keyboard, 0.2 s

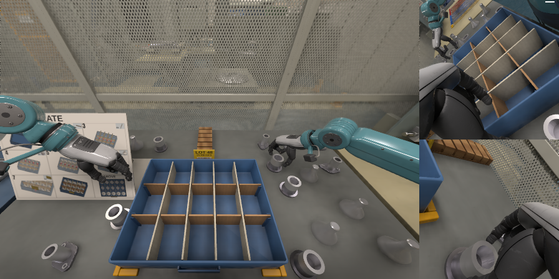R 279 432 376, 0 100 0, -50 0 87, 35, tips 15 12 124, 16 82 125, 6 43 74. L -260 334 219, 0 100 0, -100 0 -7, 36, tips 15 -12 125, 15 -82 126, 6 -44 75. Base. Head 0 41. Camera 1351, 0 66 75, 100 0 0

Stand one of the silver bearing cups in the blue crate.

R> f1
